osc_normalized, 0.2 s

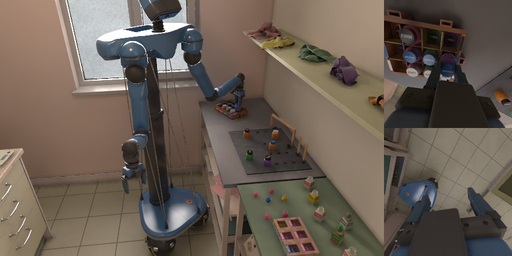R 336 -470 992, 5 -5 -100, 0 -100 5, 94. L 112 706 972, 0 0 -100, 97 -25 0, 35. Base. Camera 1309 -1026 1947, -61 61 -50, 71 70 -2

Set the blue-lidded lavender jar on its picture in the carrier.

[0.000, 0.000, 0.000, 0.000, 0.000, 0.000, -1.00, -0.002, 0.001, -0.081, 0.000, 0.000, 0.000, 1.00, 0.000, 0.000, 0.000]
